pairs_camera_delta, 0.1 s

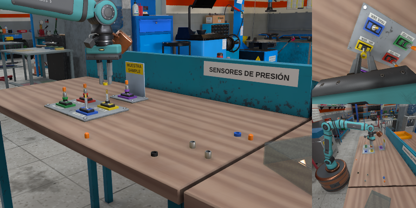R -172 -80 1096, 2 97 25, -99 -2 14, 17. Camera 296, -2 -97 -25

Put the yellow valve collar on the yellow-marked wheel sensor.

position x=-2 y=+4 z=+6 rotation rx=-0.2 ry=-0.2 rz=-0.3 grip=-17
